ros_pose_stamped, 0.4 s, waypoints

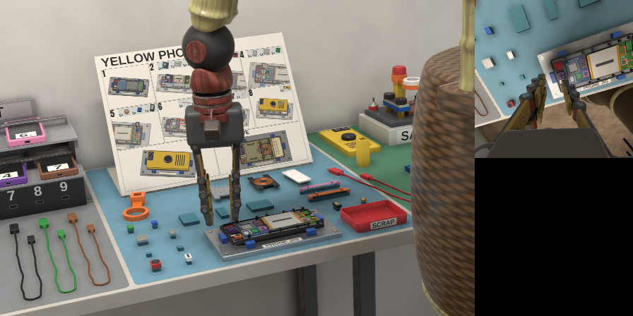R 465 273 871, 1 0 -100, -46 -89 0, 29. Base. Camera -623 825 1386, 83 -45 -33, -50 -87 -7
pose: {position: {x: 0.4648, y: 0.2735, z: 0.8712}, orientation: {x: 0.971, y: -0.238, z: 0.004, w: 0.000}}
gripper: {position: 0.0291}
base: {forward: 0.0000, left: 0.0000, turn_left: 0.000}

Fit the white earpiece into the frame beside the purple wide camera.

pose: {position: {x: 0.4562, y: 0.3166, z: 0.8708}, orientation: {x: 0.840, y: -0.543, z: 0.001, w: 0.001}}
base: {forward: 0.0001, left: 0.0000, turn_left: 0.000}
